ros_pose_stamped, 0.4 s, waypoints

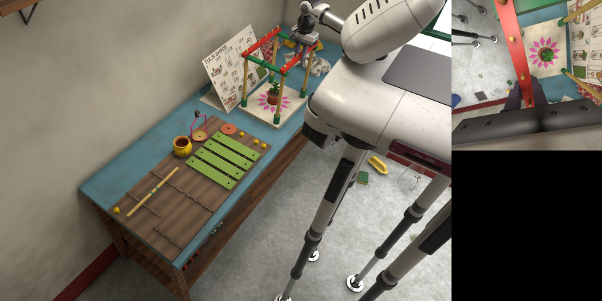R 535 -433 345, 0 2 -100, 100 -6 0, 21. Base. Camera 53 775 1189, 38 -52 -76, -81 -59 -1
pose: {position: {x: 0.5346, y: -0.4332, z: 0.3451}, orientation: {x: -0.727, y: -0.687, z: -0.006, w: 0.004}}
gripper: {position: 0.0212}
base: {forward: 0.0000, left: 0.0000, turn_left: 0.000}

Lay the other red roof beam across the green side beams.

pose: {position: {x: 0.5353, y: -0.4327, z: 0.3409}, orientation: {x: -0.727, y: -0.687, z: -0.005, w: 0.003}}
gripper: {position: 0.0402}
base: {forward: -0.0002, left: -0.0002, turn_left: 0.000}
